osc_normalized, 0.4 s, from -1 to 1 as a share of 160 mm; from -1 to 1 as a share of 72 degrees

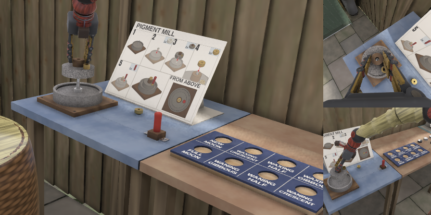R 760 297 169, 34 38 -86, 74 -67 0, 39. Base. Camera -421 -713 545, 82 47 -33, 52 -85 8

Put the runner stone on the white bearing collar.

[0.003, -0.006, -0.037, 0.003, -0.003, 0.000, 0.55, 0.000, 0.000, 0.000]
